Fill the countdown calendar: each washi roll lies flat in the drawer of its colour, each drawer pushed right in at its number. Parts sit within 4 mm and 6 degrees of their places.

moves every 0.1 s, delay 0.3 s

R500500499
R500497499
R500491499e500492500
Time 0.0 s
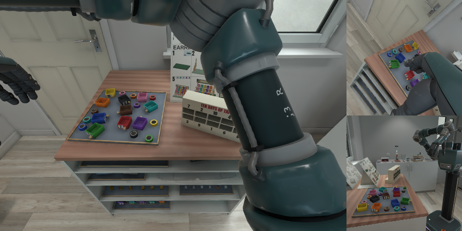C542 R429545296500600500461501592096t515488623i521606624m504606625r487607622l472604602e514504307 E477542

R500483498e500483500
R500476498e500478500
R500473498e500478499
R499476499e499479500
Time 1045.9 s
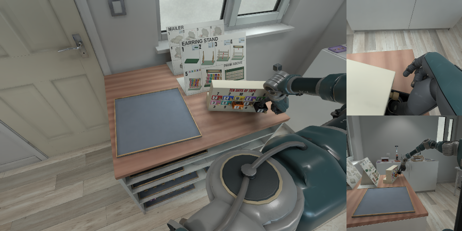C548 R619633384489591540597519483036t515512624i515582626m507543574r490540566l478539559e601542297 E450548

R499499495
R498497497
R496491497
R494485495
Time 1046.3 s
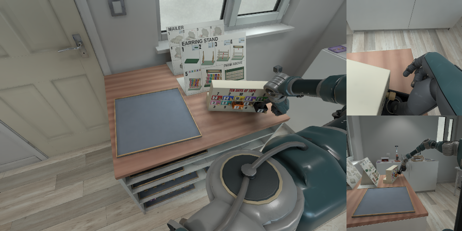C548 R619634383489591540597519483036t515512624i515582626m507543574r490540566l478539559e601542296 E450548

R492481494499504501500
R491480494499508502500
R490482495498512503500
R491484496498514504500e499502503
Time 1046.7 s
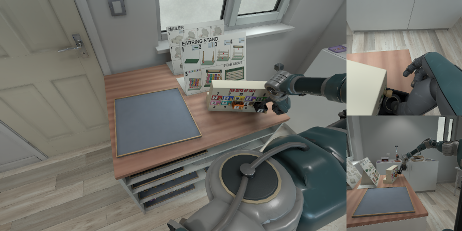C548 R618630381489591540597519483036t515512624i515582626m507543574r490540566l478539559e602540294 E450548

R493488498498511503500e499505504
R496492498499507502500
R497496498500504501500
R498498499
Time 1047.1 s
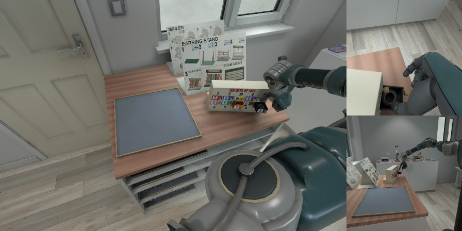C548 R615623380492591540591523466036t515512624i515582626m507543574r490540566l478539559e602538293 E450548

R499499500500500500500
hold
hold
R499497498500502502500t500497500i500502500
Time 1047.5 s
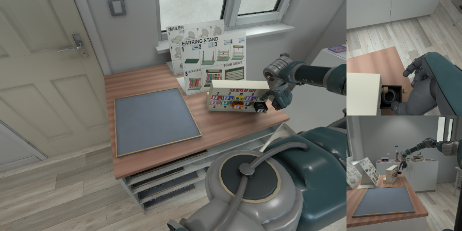C548 R614621379493592540589524461036t515512624i515582626m507543574r490540566l478539559e602538293 E450548

R499495496500506504500t500492500i500508500
R500491493500510506500t500487500i500513500
R501489491501514508500t500484500i500516500
R502487491501516510500
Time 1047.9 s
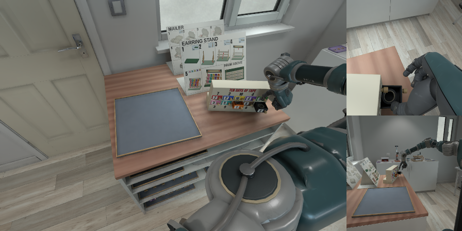C548 R614621379492591540588525459038t515510624i515583626m507543574r490540566l478539559e602538293 E450548

R502487491502516510500
R501487491502515510500
R499487492503515509500
R498489496504516509500e503507496
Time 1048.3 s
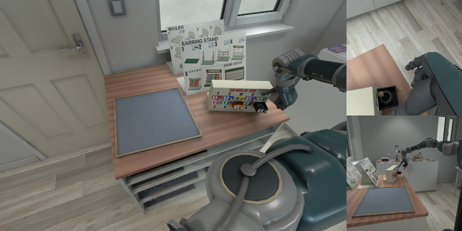C548 R615616376489590543574536443064t514493625i515600625m507543574r490540566l478539559e603538291 E450548

R496491499504516509500e502508498
R494495503504516509500e501510501
R494498506505516508500e500509504
R493502508506516507500
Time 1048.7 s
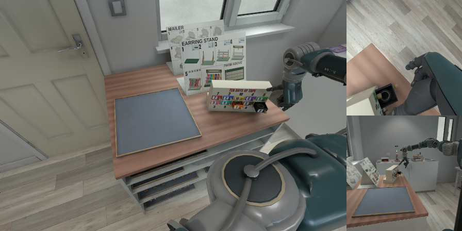C548 R615611374488586550554548431064t515493624i515601625m507543574r490540566l478539559e605539287 E450548

R492506509506516507500
R492507509507516507500
R493508509507515506500
R493508508507515506500
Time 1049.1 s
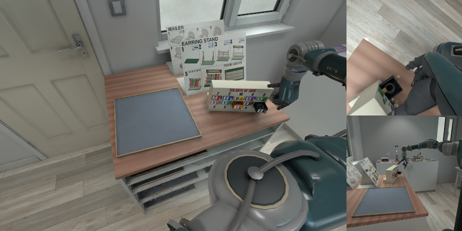C548 R613611377491580559530558425064t515493624i515601625m507543574r490540566l478539559e605542287 E450548

R493507508507515505500
R494505507506512504500
R496503504504507502500
R498501501502504501500
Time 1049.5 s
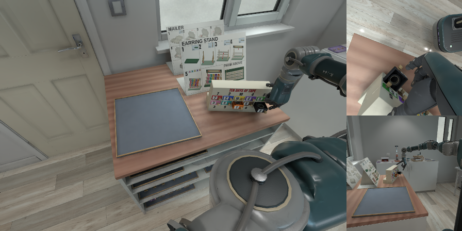C548 R611614381498574568507568427064t515493624i515601625m507543574r490540566l478539559e605545287 E450548

hold
hold
hold
R499504500501499500500
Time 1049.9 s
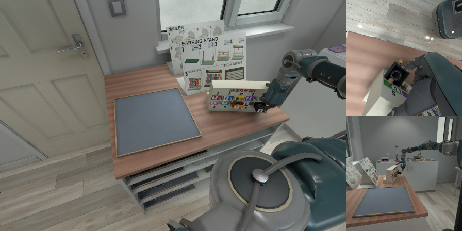C548 R610615383504570571498571430064t515493624i515601625m507543574r490540566l478539559e606546287 E450548

R499508500502500500500e500507502
R499510500503500500500e501510498
R499511499504500500500e501507498
R499513498504500500500e501505497
R498514498504500499500t501504501e501506499
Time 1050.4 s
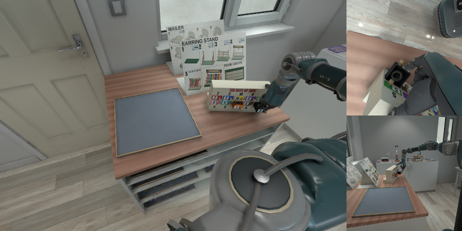C548 R610618384503569573498573431065t514492624i515601625m507543574r490540566l478539559e606547287 E450548

R498513499503500499500t502509502
R498511500503500500500t502514504
R499506501503500500500t501519505
R499503501502500500500t501521506
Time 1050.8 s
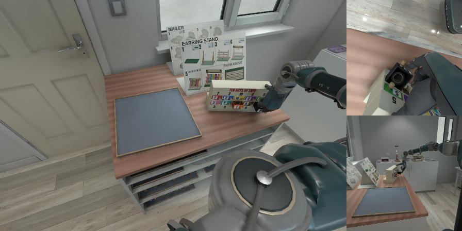C548 R610621384504563578498578437076t514481621i515601625m507543574r490540566l478539559e607549285 E450548

R499501501501500500500t501523506
R499501501501500500500t501524506
R499501501502500500500t501525506i500497501
R499502501502500500500t501526506i500495502
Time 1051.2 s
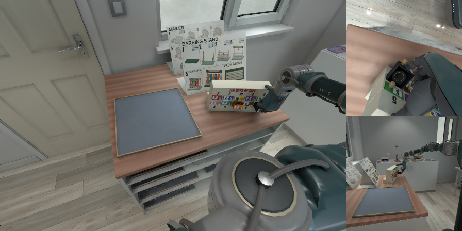C548 R610622384504558582498582442076t515482621i515603624m507543574r490540566l478539559e608550283 E450548

Rt501526505i500493502
Rt502526504i501491503
Rt502527504i501491503
Rt502527504i501493502
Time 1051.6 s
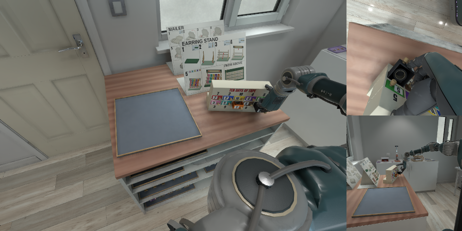C548 R610621385503555584498584445073t515487623i515607623m507543574r490540566l478539559e608550281 E450548

R499504500t502528504i501493502
Rt502529504
Ri501492502
R499505500500500499500t501529504
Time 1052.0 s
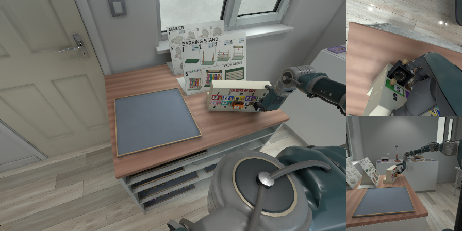C548 R610621385503555584498584445070t515488623i515603625m507543574r490540566l478539559e608550281 E450548

R499505501501500499500t501530504
R499505501502500500500i500491502
R499506501503500500500
R499506501503500500500t501528504
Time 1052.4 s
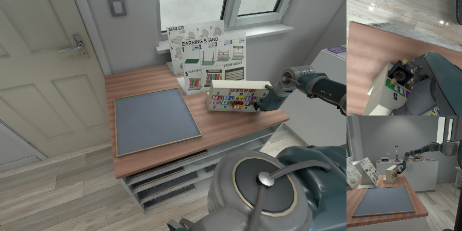C548 R610621386504554584498584446069t515489623i515602625m507543574r490540566l478539559e608550281 E450548

hold
Rt501527504
Ri501492503
hold
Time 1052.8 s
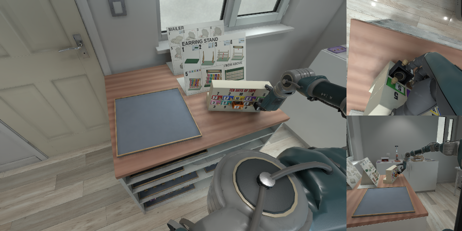C548 R610621386503550587498587450067t515490624i514601625m507543574r490540566l478539559e609551280 E450548

R499505501i502492502
R499505501501500499500
R499505502503500499500
R499505502503500499500i501496501
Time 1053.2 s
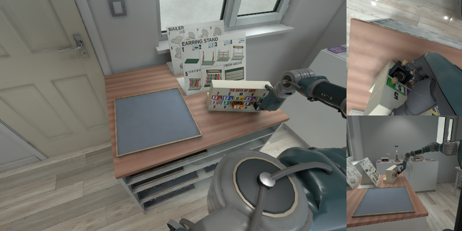C548 R610621386503550587498587450066t515490624i515599626m507543574r490540566l478539559e609551280 E450548

R499505502502500500500i501497501
R499505501501500500500
R499504501i501498500
Rt501527503i500498500
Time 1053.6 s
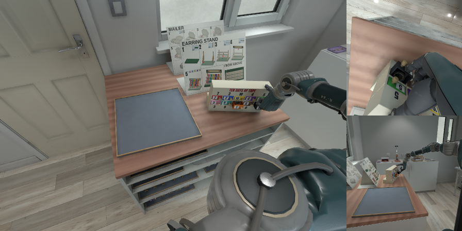C548 R610621387504546589499589454065t515490624i515597626m507543574r490540566l478539559e609551279 E450548

hold
R499504499
R499504497496500500500i500499499
R499500496494500500500t501523504i500502499
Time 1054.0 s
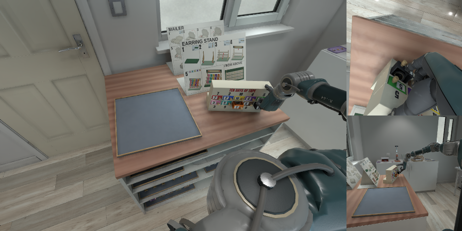C548 R610621387504545589498589455065t515492624i515598626m507543574r490540566l478539559e609552279 E450548

R498493498492500500500t501522504i500504498
R498489499491500500500t501521503i500507497e497495512
R499489500492500500500t501517503i500507498e497497512
R499491500494500500500t501511501e497497511
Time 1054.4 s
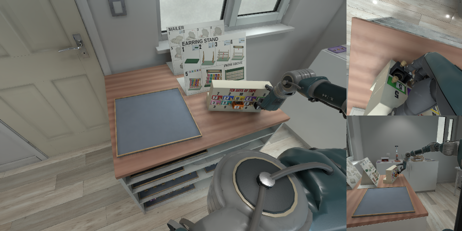C548 R610620386504549587498587451062t515493625i515596626m507543574r490540566l478539559e609551279 E450548

Rt501506501e498498508
Rt501501500
Rt500497499
Rt500494499
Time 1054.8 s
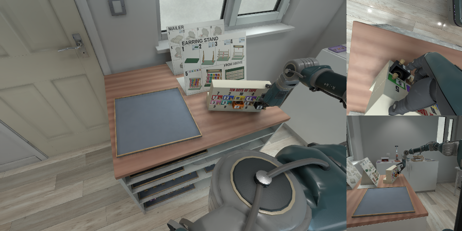C548 R610615386503557582498582443052t515505627i515601625m507543574r490540566l478539559e608548281 E450548

Rt500492498
Rt500494498i500499500
Rt500498498i500496500
Rt500501499i500497500
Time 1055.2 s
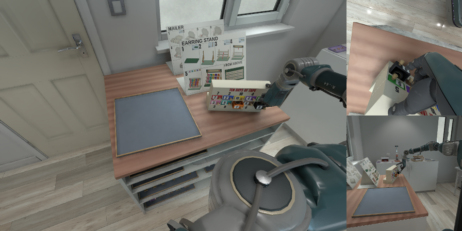C548 R610616386503557582498582443057t515501626i515601625m507543574r490540566l478539559e607548282 E450548

Rt500502500
Ri500503498
Rt500501500i500504498
Rt500502500i500506498
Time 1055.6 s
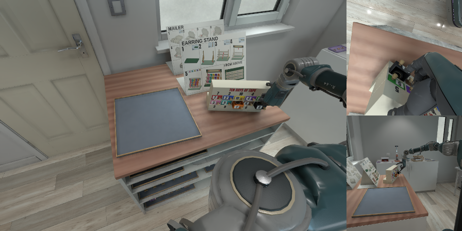C548 R610616386503557582498582443055t515499625i515593627m507543574r490540566l478539559e607548282 E450548

Rt500514501i500494501m500500498r500501499l501500499
Rt500499500i500505498m500500501r500500501l501500500
Ri500505498m500500501r500500501l500500501
Rt500494499i500508497
hold
Rt500499500
